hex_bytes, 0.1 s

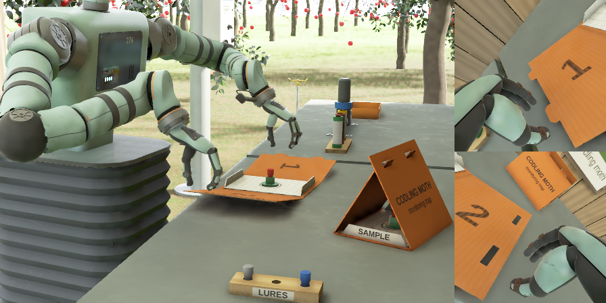R -50 341 1316, 0 100 0, 88 0 -47, 37, tips 12 15 105, 18 64 105, 3 64 105. L 145 355 1783, 0 100 0, -96 0 30, 36, tips 12 -15 104, 18 -64 106, 4 -64 105. Base. Camera 409, 0 21 98, 100 0 0

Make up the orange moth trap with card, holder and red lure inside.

8037FB83C8027FF80E8CD8008008008008008008008008008007FF83D8008008008C1800800800800800800800800800800800800
